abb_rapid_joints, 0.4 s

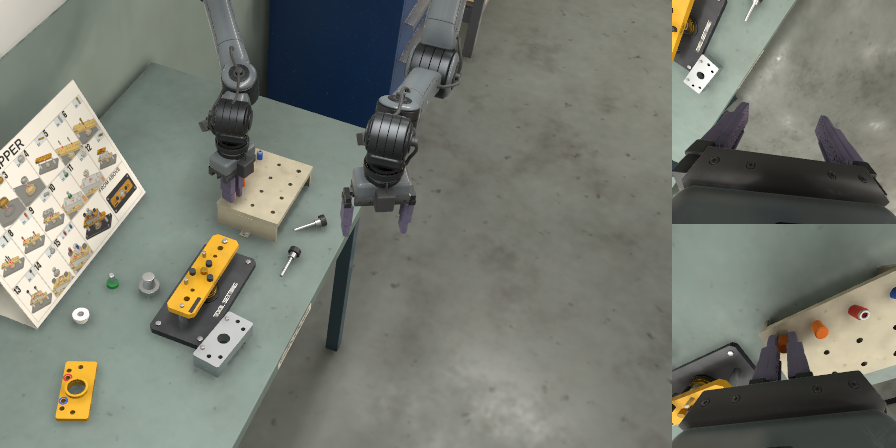R joints -41 -1 -11 112 25 -71 -62, 169 -202 76, 0 0 -100, -71 70 0, 14. L joints 20 -8 -27 90 6 -111 22, 490 29 293, 0 0 -100, 0 100 0, 94. Torso joints 711. Base. Camera 1592 -303 1461, -68 16 -72, 14 99 8
T_ROB_R: MoveAbsJ [-40.6,-1.3,-11.2,112.1,25.1,-70.5,-61.6], vmax, fine, tool0;
T_ROB_R: g_MoveTo 14.4;
T_ROB_L: MoveAbsJ [20.0,-7.8,-26.7,90.1,6.2,-111.5,22.0], vmax, fine, tool0;
T_ROB_L: g_MoveTo 94.0;
Set_torso [710.6];
Set_base [0.0,0.0,0.0];

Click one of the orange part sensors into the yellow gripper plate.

T_ROB_R: MoveAbsJ [-41.1,3.8,-15.2,118.2,29.6,-75.5,-60.7], vmax, fine, tool0;
T_ROB_R: g_MoveTo 0.5;
T_ROB_L: MoveAbsJ [20.1,-7.9,-26.7,90.0,6.2,-111.4,22.0], vmax, fine, tool0;
